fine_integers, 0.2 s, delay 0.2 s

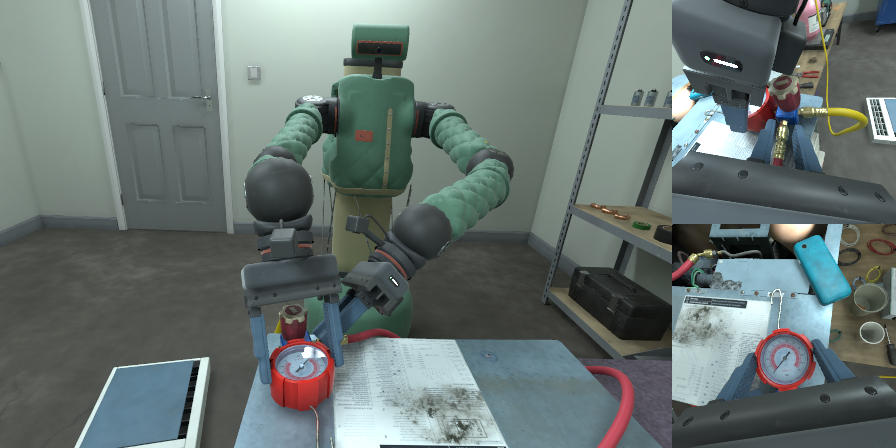R 1203 -204 37, 49 18 -85, 34 -94 -1, 75. L 1131 -176 24, 46 -68 -56, -87 -24 -43, 25. Camera 1543 -184 336, -94 3 -34, 2 100 4
120338,-20375,3712,-28857,-4941,-8185,7482,113077,-17617,2449,18944,-18015,13498,2480

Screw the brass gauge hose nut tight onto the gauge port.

120384,-20422,3745,-28899,-4944,-8221,6498,113513,-17495,2608,19341,-15816,10652,2968
